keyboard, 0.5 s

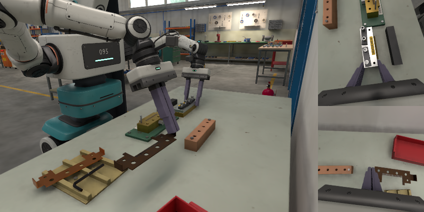R 28 225 481, 33 90 -27, -64 0 -77, 1. L 148 315 952, -18 94 -29, -86 0 52, 48. Base. Camera 1137, -1 33 95, 100 3 0

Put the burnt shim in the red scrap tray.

R> d3 f2 s118 e3 x1 L> x10
